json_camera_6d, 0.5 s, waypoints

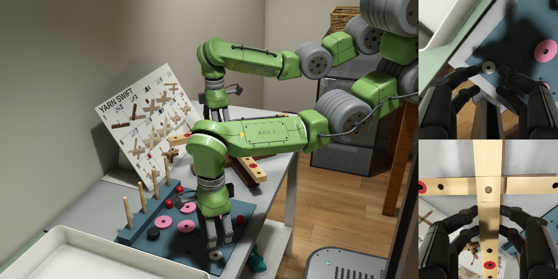R 25 -31 1216, 6 87 49, 34 45 -83, 25, tips 19 -19 146, 18 22 146, -18 21 146, -18 -20 146. L 12 223 875, 5 87 49, -31 -46 83, 27, tips 19 22 147, 18 -22 147, -18 -21 147, -18 21 147. Base. Camera 703, -5 -87 -49
{"right": {"position": [0.025, -0.031, 1.216], "rotation": [0.940, -0.215, 0.266, 0.337, 0.449, -0.828], "gripper": 0.025, "thumb": [0.019, -0.019, 0.146], "index": [0.018, 0.022, 0.146], "middle": [-0.018, 0.021, 0.146], "ring": [-0.018, -0.020, 0.146]}, "left": {"position": [0.012, 0.223, 0.875], "rotation": [-0.950, 0.196, -0.243, -0.308, -0.457, 0.834], "gripper": 0.027, "thumb": [0.019, 0.022, 0.147], "index": [0.018, -0.022, 0.147], "middle": [-0.018, -0.021, 0.147], "ring": [-0.018, 0.021, 0.147]}, "base": [0.000, 0.000, 0.000]}

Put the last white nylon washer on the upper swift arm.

{"right": {"position": [0.031, 0.001, 1.215], "rotation": [0.938, -0.230, 0.258, 0.337, 0.446, -0.829], "gripper": 0.010, "thumb": [0.019, 0.013, 0.128], "index": [0.018, -0.023, 0.119], "middle": [-0.018, -0.023, 0.119], "ring": [-0.018, 0.023, 0.119]}, "left": {"position": [0.012, 0.223, 0.874], "rotation": [-0.952, 0.191, -0.240, -0.303, -0.458, 0.836], "gripper": 0.027, "thumb": [0.018, 0.021, 0.147], "index": [0.018, -0.021, 0.147], "middle": [-0.018, -0.021, 0.147], "ring": [-0.018, 0.021, 0.147]}, "base": [0.000, 0.000, 0.000]}
